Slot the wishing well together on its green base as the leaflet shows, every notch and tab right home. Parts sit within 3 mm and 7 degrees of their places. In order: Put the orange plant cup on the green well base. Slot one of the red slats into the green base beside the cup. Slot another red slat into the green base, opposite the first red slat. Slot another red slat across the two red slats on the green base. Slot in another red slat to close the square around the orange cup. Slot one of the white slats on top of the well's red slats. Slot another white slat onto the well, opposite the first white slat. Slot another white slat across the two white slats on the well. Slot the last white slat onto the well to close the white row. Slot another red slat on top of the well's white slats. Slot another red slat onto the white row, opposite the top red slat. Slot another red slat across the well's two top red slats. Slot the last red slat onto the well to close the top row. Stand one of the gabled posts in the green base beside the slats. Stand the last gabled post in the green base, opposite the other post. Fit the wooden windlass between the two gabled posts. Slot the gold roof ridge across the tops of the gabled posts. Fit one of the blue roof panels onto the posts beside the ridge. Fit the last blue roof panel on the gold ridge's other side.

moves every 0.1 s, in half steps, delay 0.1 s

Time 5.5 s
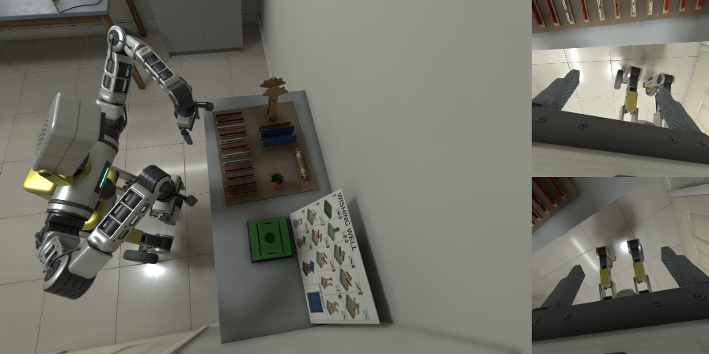C567 R436715318500600500487500401110e393672261 L436732402500600500488500401110e384671452

hold
R500496500 L500496500
R500488500e500488500 L500488500e500488500
R500474500e500474500 L500474500e500474500
R500464500e500462500 L500464500e500462500
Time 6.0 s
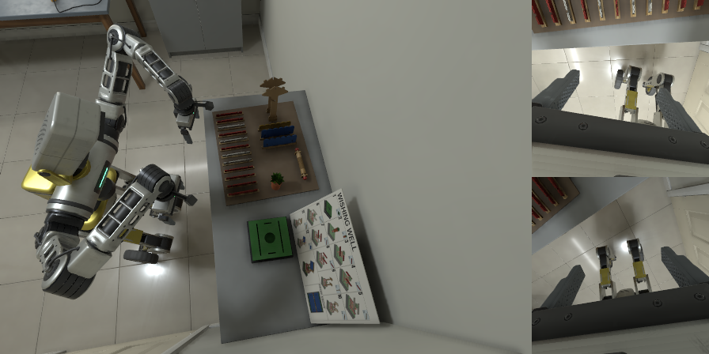C567 R436713318500600500487500401110e393671261 L436730402500600500488500401110e384671452

R500454500e500458500 L500454500e500458500
R500448500e499454503 L500448500e499454498
R500450500e499456503 L500450500e499456498
R500456500e500458500 L500456500e499458498
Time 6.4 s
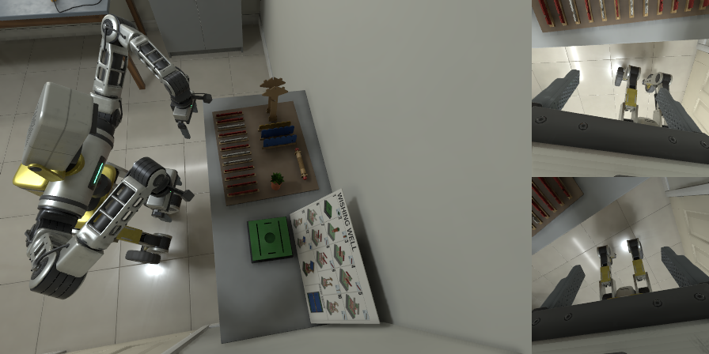C567 R436702318500600500487500401110e393662262 L436720402500600500488500401110e384662451

R500458500e500460500 L500458500e500458500
R500462500e500460500 L500462500e500460500
R500462500e500460500 L500462500e500460500
R500462500e500460500 L500462500e501460502
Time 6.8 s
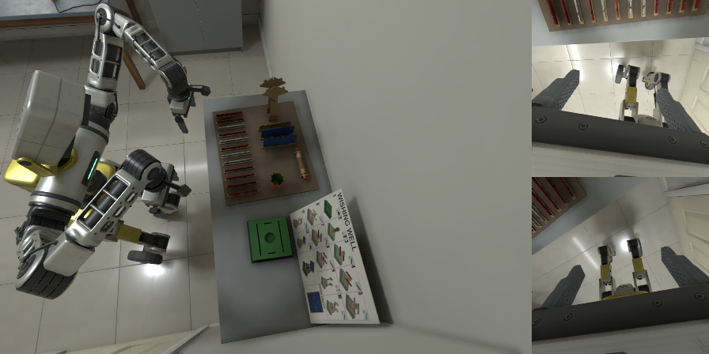C567 R436694318500600500487500401110e393653262 L436711402500600500488500401110e384653451

R500460500e500458500 L500460500e501460502
R500460500e500460500 L500460500e500460500
R500460500e500460500 L500462500e500460500
R500460500e500460500 L500460500e500458500
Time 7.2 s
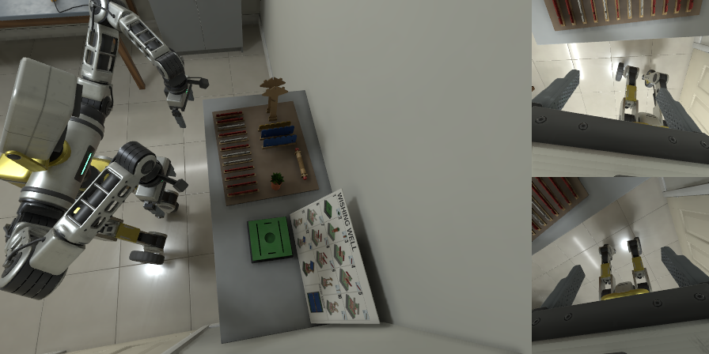C567 R436685318500600500487500401110e393645262 L436702402500600500488500401110e384644451

R500458500e500458500 L500458500e500458500
R500460500e500460500 L500458500e500458500
R500462500e500460500 L500462500e500460500
R500468500e501462497 L500468500e501462502
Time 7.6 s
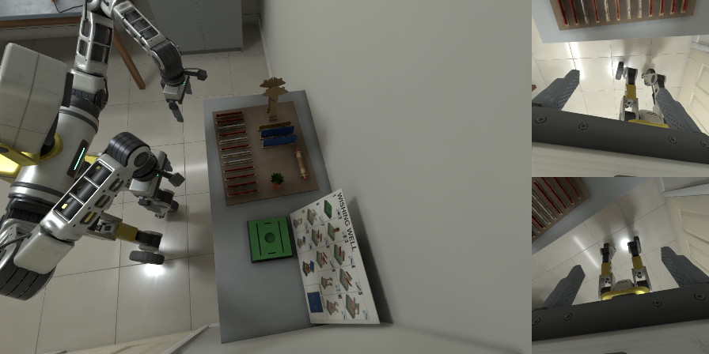C567 R436676318500600500487500401110e393636262 L436693402500600500488500401110e384635451

R500478500e501470497 L500478500e504470503
Le501484502
hold
hold
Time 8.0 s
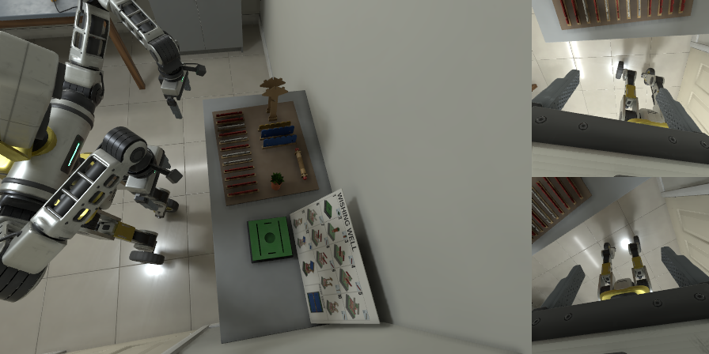C567 R435673318500600500487500401110e393630261 L436690402500600500488500401110e384629452

hold
hold
R500498500 B500500499
B501500493
B502500481
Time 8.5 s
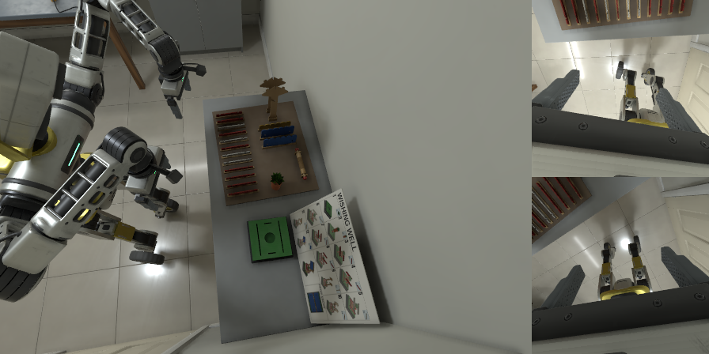C567 R435672318500600500487500401110e393630261 L436690402500600500487500401110e384629451

B502500466
R501500497 L501500497 B503500453
B504500442
R499500498 B505500434
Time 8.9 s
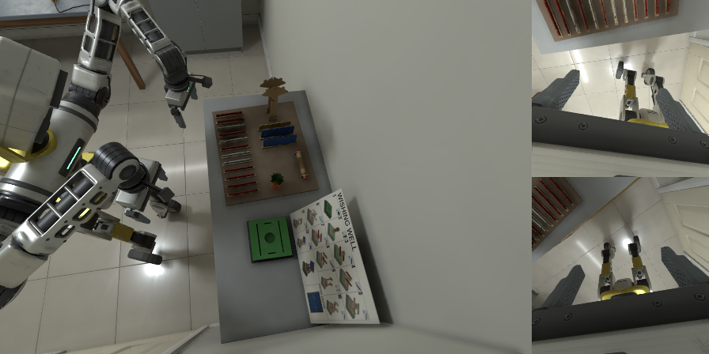C567 R433672307500600500476500403110e385630257 L443689390500600500477500403110e394629447

R499500498 L501500497 B506499428
B506499425
B506500425
B506500428
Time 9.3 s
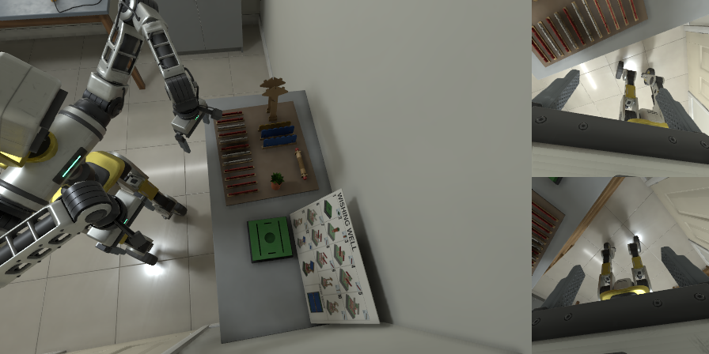C567 R424672287500600500456500410110e367630248 L452690366500600500456500410110e416629432

B505500434
B504500443
B503500453
B503500465
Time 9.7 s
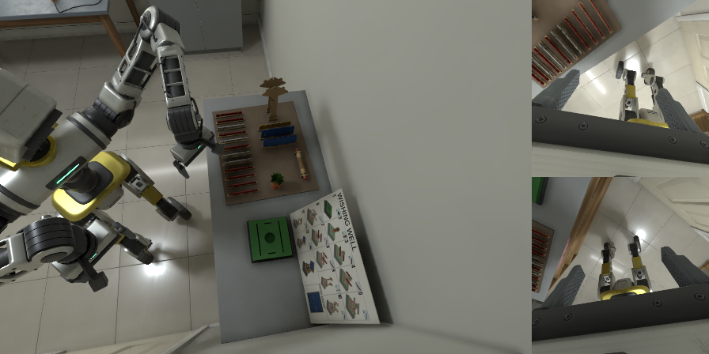C567 R413672272500600500440500420110e349630244 L455690344500600500440500420110e433629415

L502500504 B502500479
R503500501 B503500495
B511500513
L501500502 B526500531
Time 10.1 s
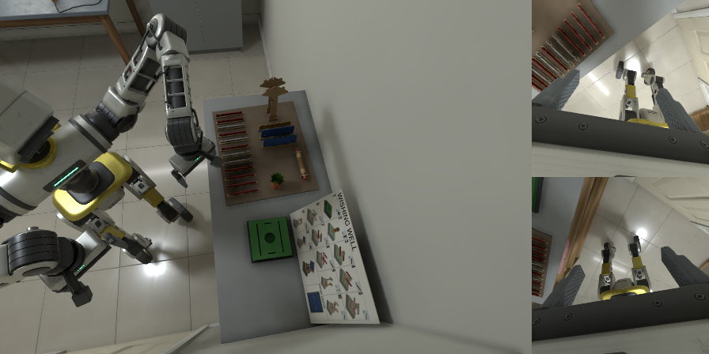C567 R410672268500600500436500423110e343630243 L456689339500600500436500423110e439629408

R506502499 L504502500 B541501547
B551502558
B553503561
B549503556
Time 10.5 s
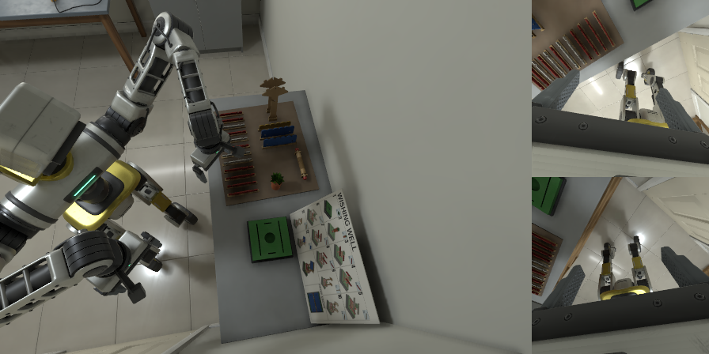C567 R436672268500600500448500415110e369630235 L471690344500600500448500414110e442629411

B539502545
B525501529
hold
hold
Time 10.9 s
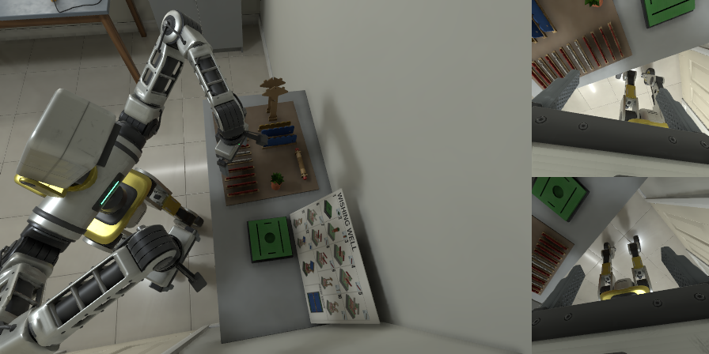C567 R457673270499600500458500409110e398630229 L483690350500600500459500409110e447629413

hold
L499500498
R504502498
hold
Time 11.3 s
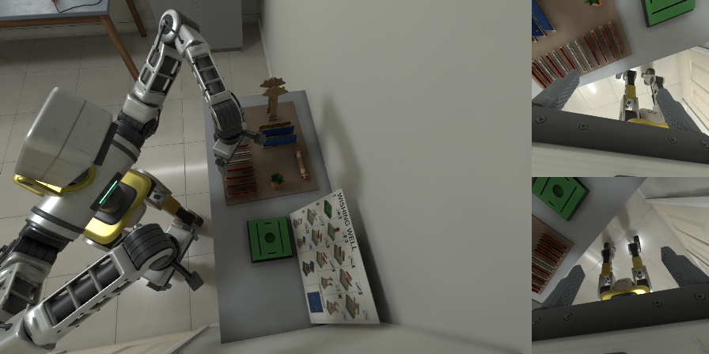C567 R455672271500600500458500409110e397630229 L481690350500600500458500409110e446629413

hold
hold
hold
hold
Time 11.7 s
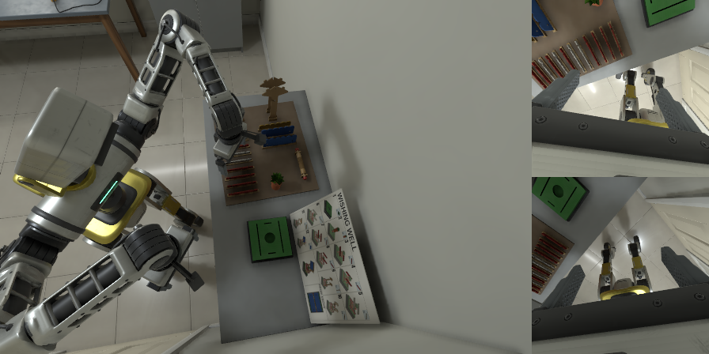C567 R455672270500600500458500409110e398630229 L481690350500600500458500409110e446629413

L503498501499498498500
L508494503496496497500e490494503
L515488508494492496500e481488503
L524480513491486495500e471484505
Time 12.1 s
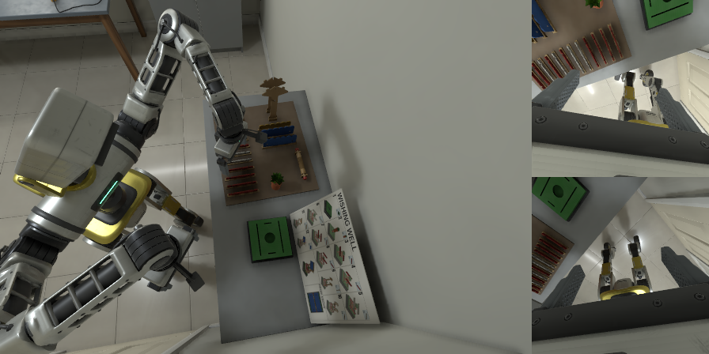C567 R456672270500600500458500409110e398630229 L483689351501600498460499408110e446629413

L531472518485482492500e464482509
L538462523483478488500e454480511
L545454533480474486500e446480513
L551446544477470480500e439482517
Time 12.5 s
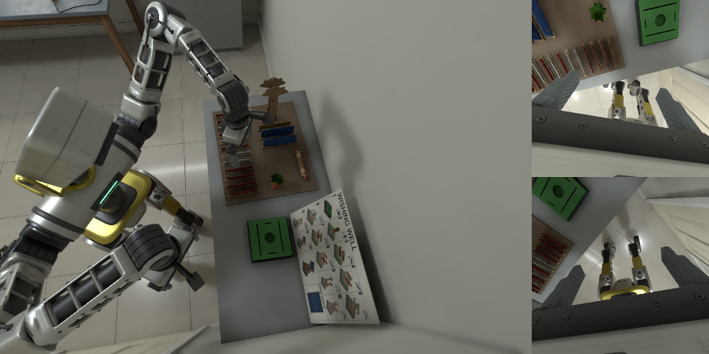C567 R455672270500600500458500409110e398630229 L490682355509599488474491404110e438625415

L555436558473468477500e431484518
L555426571472466474500e427488518
L553420585472464469500e423494520
L546418598471462468500e423500520
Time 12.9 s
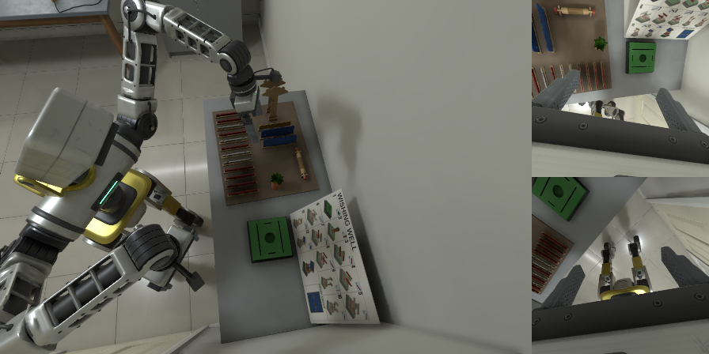C567 R456672270500600500458500409110e398630229 L501667368531591473494473404110e424622419

L535418608471464468500e425506519
L526422612473464469500e429512519
L517430612476466469500e436514516
L507442606479470475500e444514514
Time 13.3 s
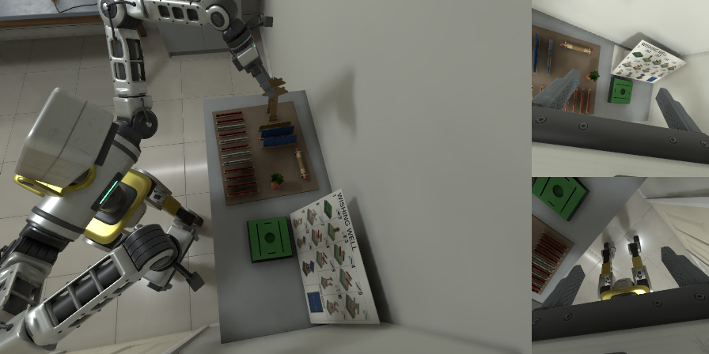C567 R455672270500600500458500409110e398630229 L508650392559574467511453413110e408623424

L499454592482474478500e453514510
L497466575487480482500e463512507
L496478551490486489500e476510505
L498488528495492494500e487504502
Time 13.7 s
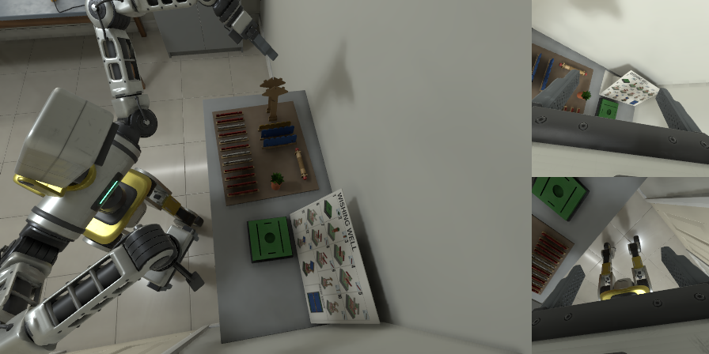C567 R455672270500600500458500409110e398630229 L508641410575559470517440422110e398627426

L500496509
hold
hold
L500500500
L498508496500500500460
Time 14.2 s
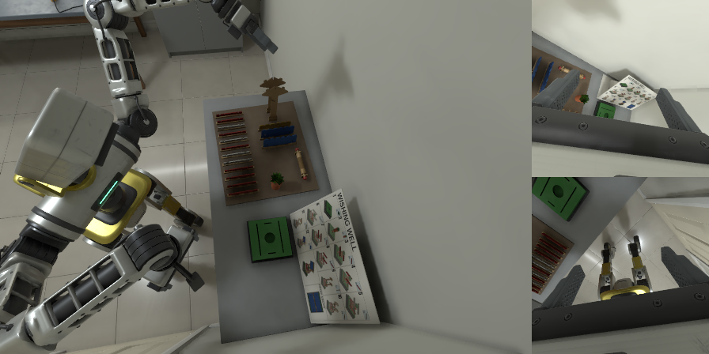C567 R455672270500600500458500409110e398630229 L508640412576558471517438423110e396627426

L497532486503500501500e495518516
L497560475504502500500e494532529
L495586462507504501500e496540533
L492600457512506501500e500542531
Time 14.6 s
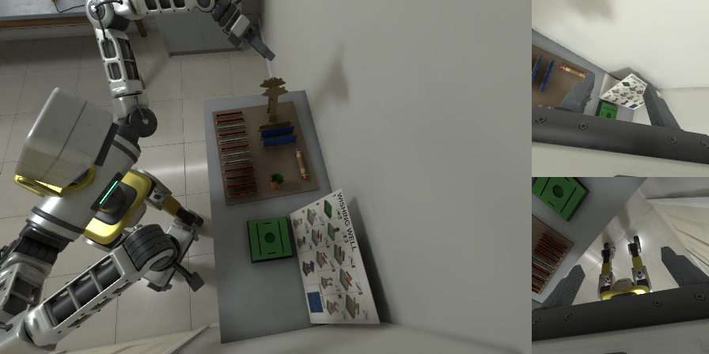C567 R455672270500600500458500409110e398630229 L508647409576558472517440422070e395631430

L490604452519510502500e504538527
L488604453521510501500e512532523
L488604453521510501500e517528521
L489604454521510503500e525524519
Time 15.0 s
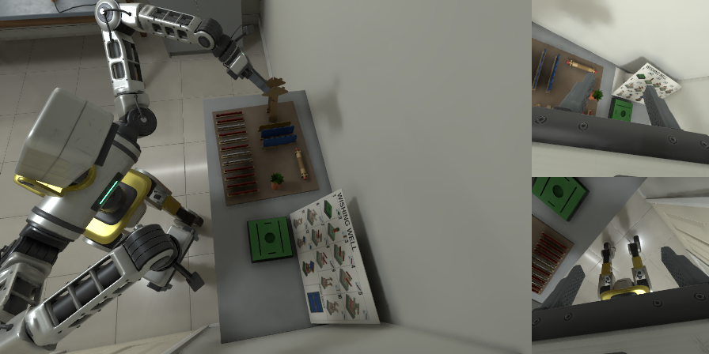C567 R455672270500600500458500409110e398630229 L506669400574562474513450414070e396639435

L489604454521510503500e532504506
L489606454521510503500e542492499
L487606455521510503500e555494499
L487606455521510501500e569514508
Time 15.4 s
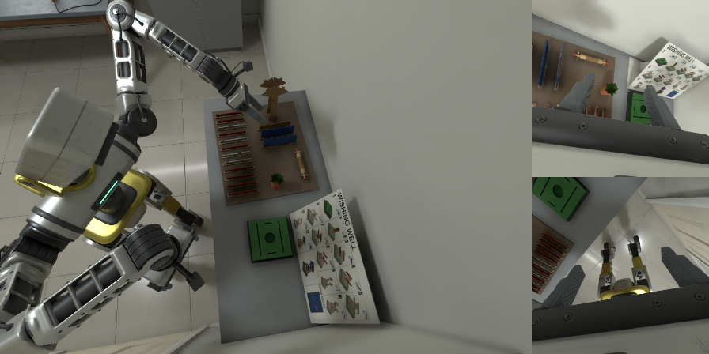C567 R455672270500600500458500409110e398630229 L503691390571567479506464407070e403640437

L489604454521510501500
L489604454521510501500
L491602455521510501500
L490600453521510501500
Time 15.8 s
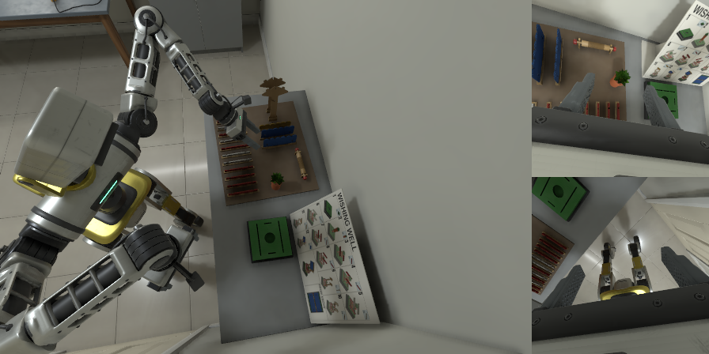C567 R455672270500600500458500409110e398630229 L500714380569571484499479402070e420648440

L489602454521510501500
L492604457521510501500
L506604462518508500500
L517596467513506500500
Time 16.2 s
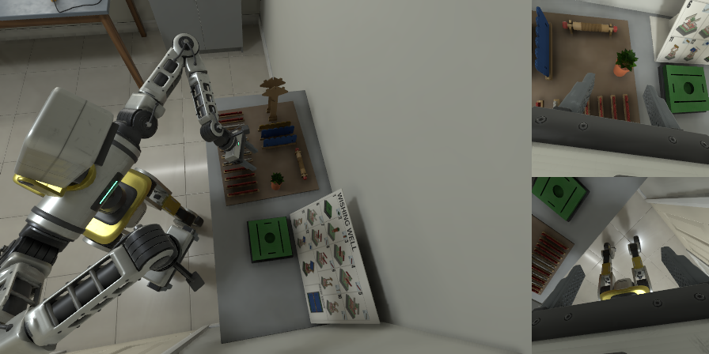C567 R455672270500600500458500409110e398630229 L498736370567574490492494401070e439673440

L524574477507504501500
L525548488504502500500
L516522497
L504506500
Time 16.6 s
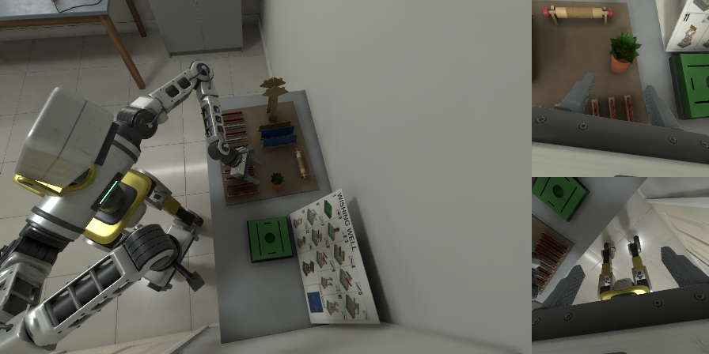C567 R456672270500600500458500409110e398630229 L503753365567574493489501401070e446693435

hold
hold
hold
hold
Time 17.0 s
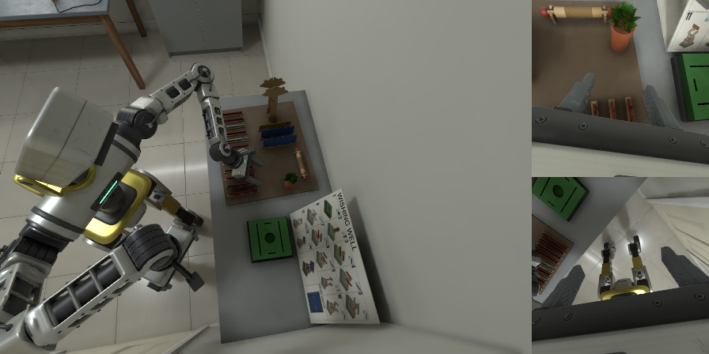C567 R455672270500600500458500409110e398630229 L504753365567574493489501401070e446694435

hold
L527510500
L556522501
L582534500498500501500
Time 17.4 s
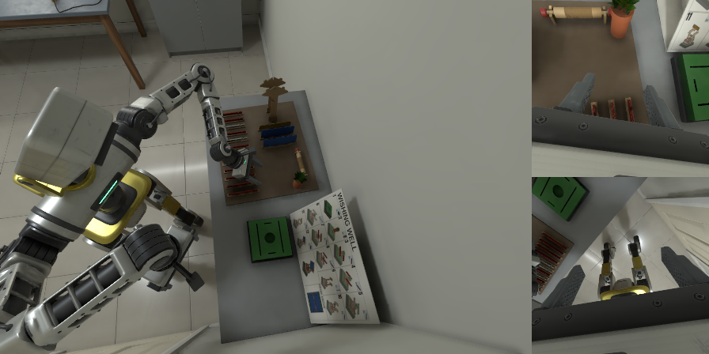C567 R455672270500600500458500409110e398630229 L506754365567574493489501401070e446695435

L596540500
L603542501
L601544501
L591544500
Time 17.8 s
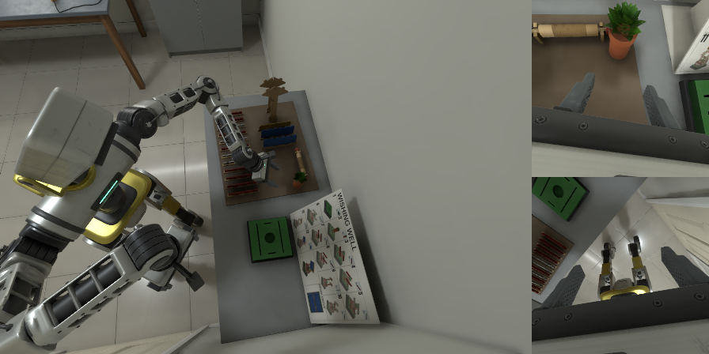C567 R455672270500600500458500409110e398630229 L525762365566574493489500401070e451705428

L577542498
L556538497
L537532498
L519520497
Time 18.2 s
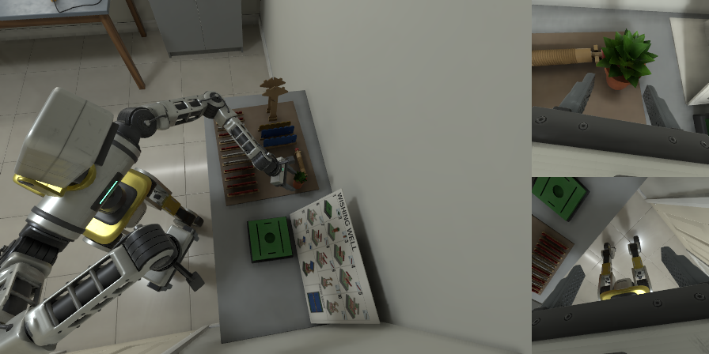C567 R456672270500600500458500409110e398630229 L542771365566575493489500401070e456713418

hold
hold
hold
R506500472500504500500 L499500503500500500460
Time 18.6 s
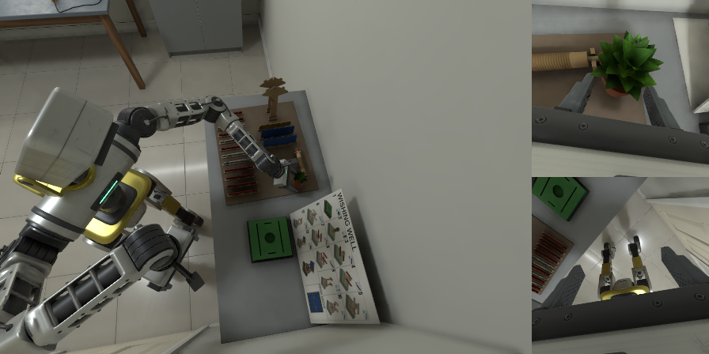C567 R455672270500600500458500409110e398630229 L544774364566574493489500401070e457714416

R510500444500506500500 L500496500500500500460
R514500424500508500500 L498470496500500500460
R517500420500510500500 L495444489500500500460e509472513
R515500430500510500500 L483432466500502500500e512476505
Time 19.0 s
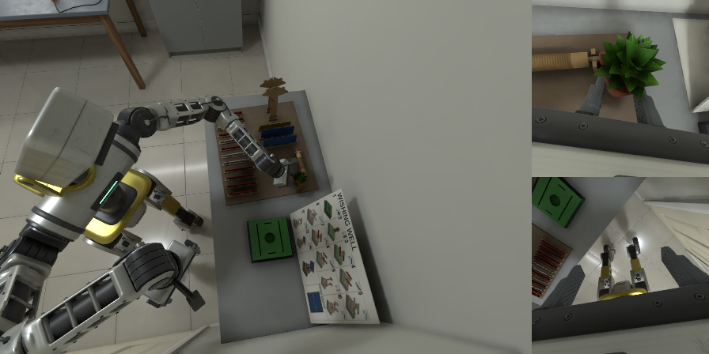C567 R457672260500600500454500411110e396632225 L544772364566574493489500401039e457713416

R512500443498508501500 L468438435e513494489
R506500466 L457456412500502500500e515512472
L450476402500502500500
R500500500499500498500 L449486400500504500500
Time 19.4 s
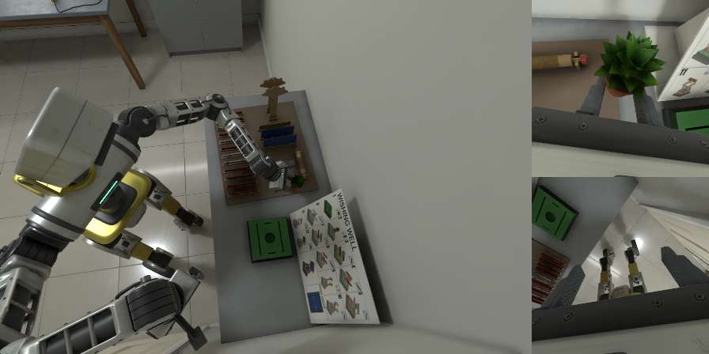C567 R460672248499600500450500414110e395634223 L538759352566574492488500401039e459711415

R501500502 L448486399
L448486399500502500500
L448488399500502500500
L448486399500504500500e517522425
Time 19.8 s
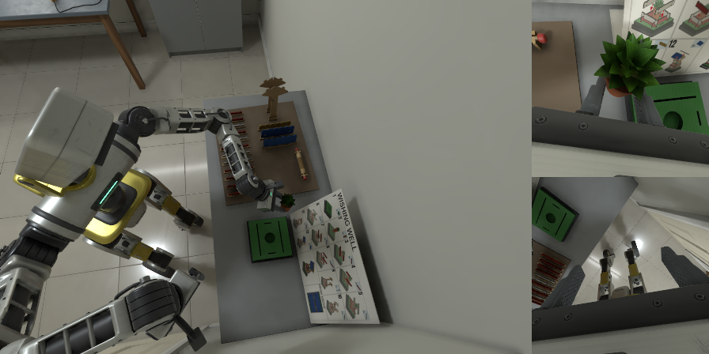C567 R460672248500600500450500414110e395634223 L527756331566575491486500401039e463718402

L449490400500504500500e515516421
L455508413
L463532429500502500500
L477546458
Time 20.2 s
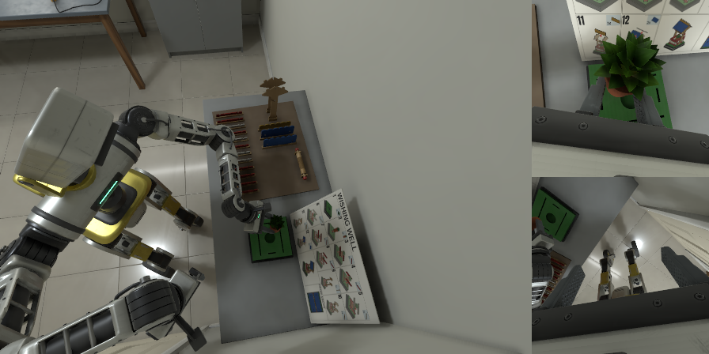C567 R460672248500600500450500414110e395634223 L516755310566575489484500401039e465723386

L489548483
L496532497
hold
hold
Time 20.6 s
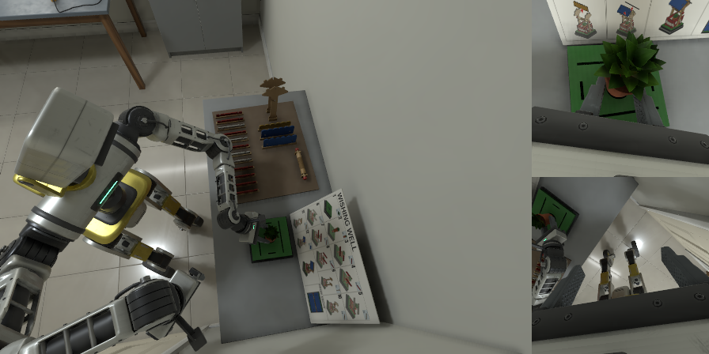C567 R460672248500600500450500414110e395634223 L513764304566574489483500401039e463727381

hold
L500500500
L500504500
L499508498
L499512498
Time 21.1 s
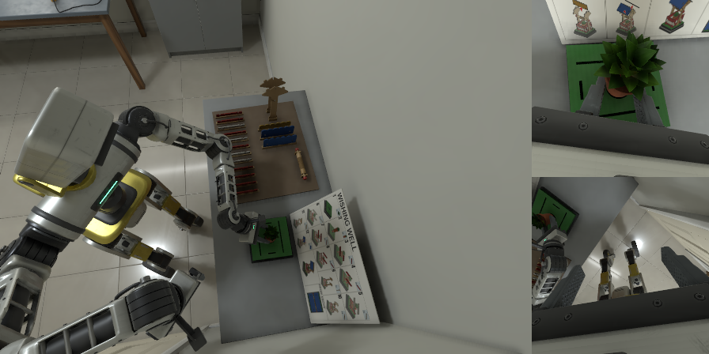C567 R460672248500600500450500414110e395634223 L513764304566574489483500401039e463727381

L500512500
L500512500
L500510500
L500510500
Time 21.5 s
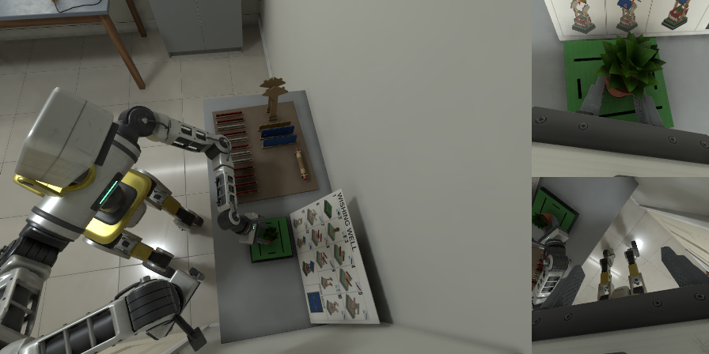C567 R460672248500600500450500414110e395634223 L513767304566575489483500401039e462728381

L500510500
hold
L500502500
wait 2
L500502500500500500523
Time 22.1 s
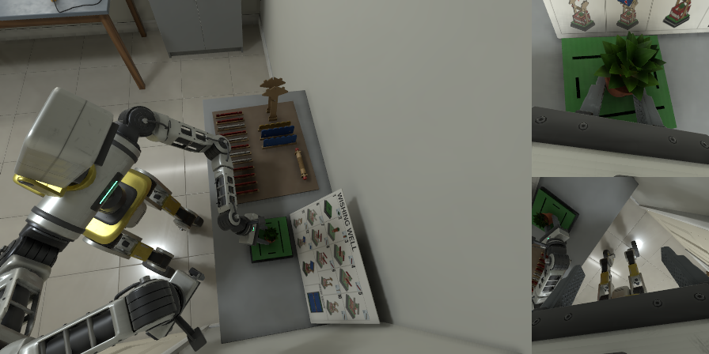C567 R460672248500600500450500414110e395634223 L513769304566574489483500401039e461729381

hold
hold
hold
L492490502
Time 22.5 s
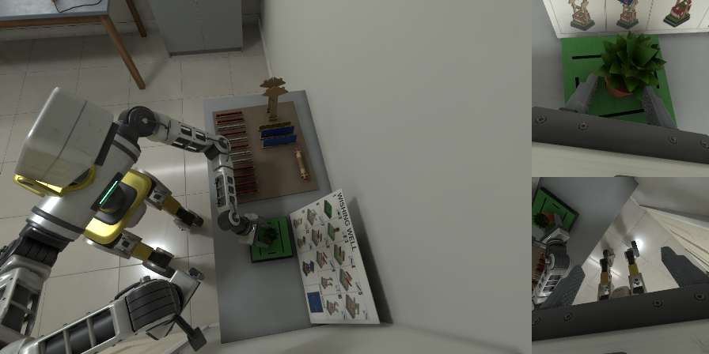C567 R460672248500600500450500414110e395634223 L513769304566574489483500401062e461729381

L476470505
L457456517500498504500e505492520
L439452535499494512500e503490530
L436464556500488518500
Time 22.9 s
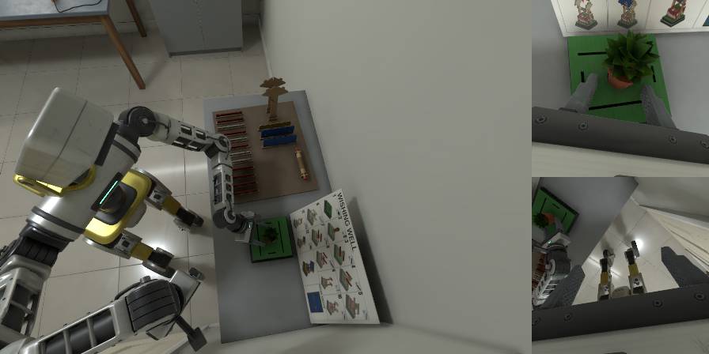C567 R460672248500600500450500414110e395634223 L508764305565575489483500401062e462728383

L444490577501484524500
L452510588500480531500
L455516594499478534500
L454516592501480533500
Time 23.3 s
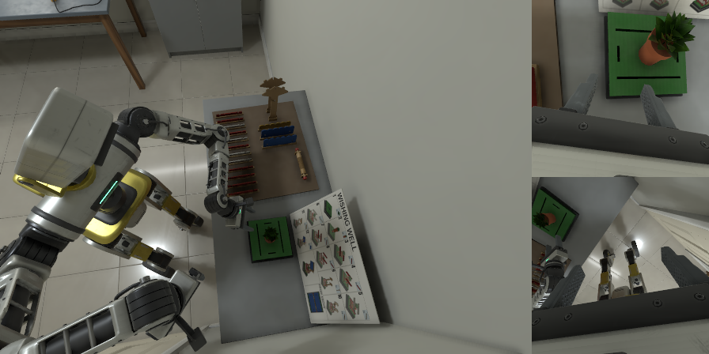C567 R460672248500600500450500414110e395634223 L496760320552585495494497400062e459728394

L452514593501480533500e479482571
L451514591501478533500e478474573
L453516590501478533500
L460522578501482529500
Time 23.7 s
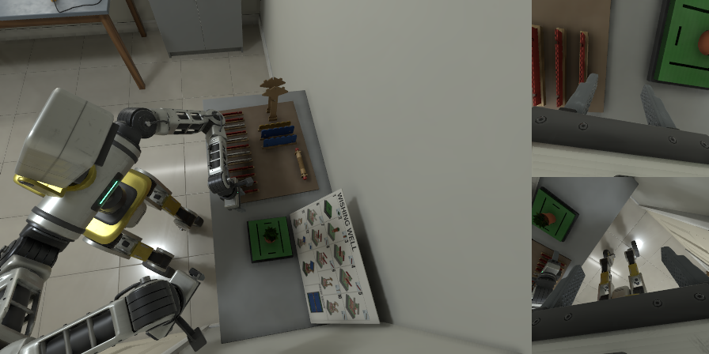C567 R460672248500600500450500414110e395634223 L485763340531595501510497401062e454724409

L474534551501488520500
L486534525501494511500
L495520509500498504500
hold
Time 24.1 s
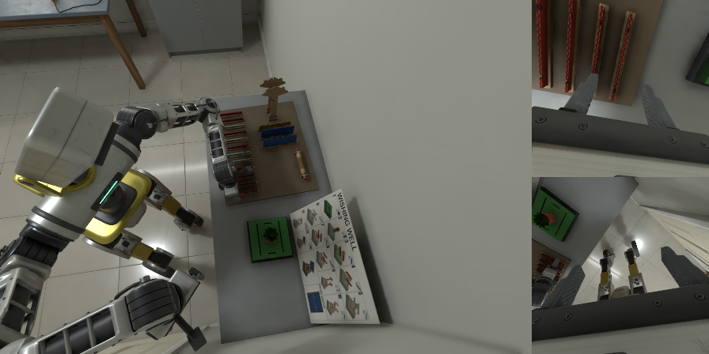C567 R460672248500600500450500414110e395634223 L479769351516599503520500402062e449720418

hold
L500498500500500500460
L500500500500500500460
L500500500500500500468
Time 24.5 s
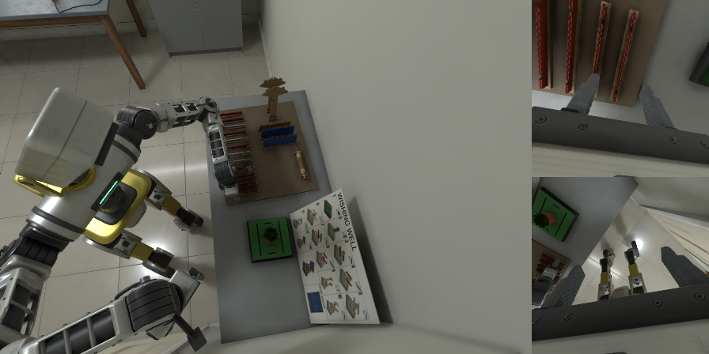C567 R460672248500600500450500414110e395634223 L479770352515599503520500402044e449720419

hold
hold
hold
L500502500
L500520500
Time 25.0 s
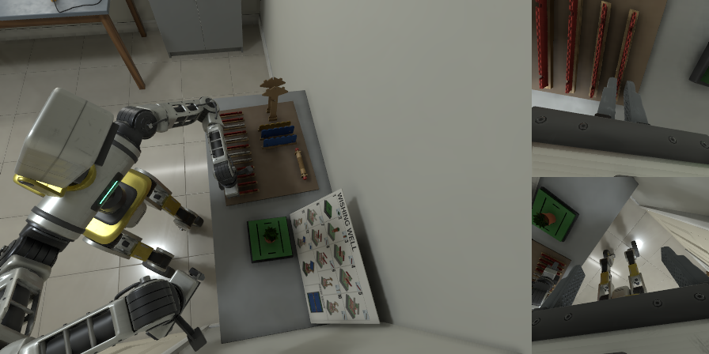C567 R460672248500600500450500414110e395634223 L479770352515599503520500402012e449720419

L498540501
L496532502
L498512501
hold
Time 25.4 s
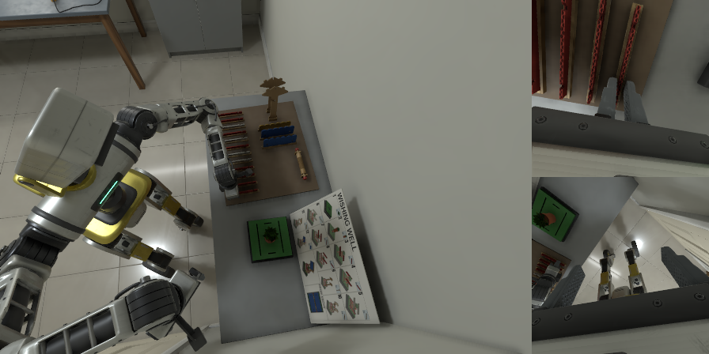C567 R460672248500600500450500414110e395634223 L479775352515599503520500402012e447722419

hold
L500500500500500500488
hold
hold
hold
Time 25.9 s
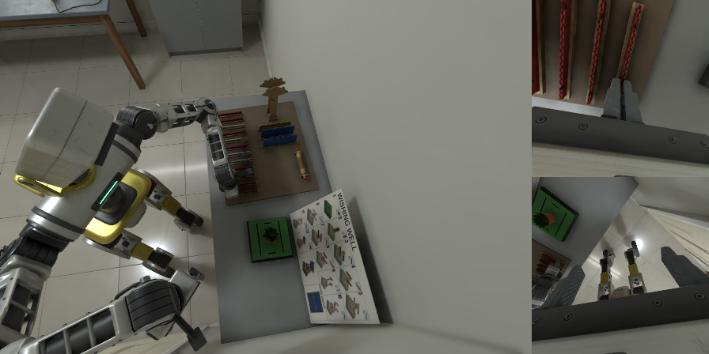C567 R460672248500600500450500414110e395634223 L479775352515599503520500402003e447722419

L500488500
L502462499
L508438494500508500500
L521428483500520500500
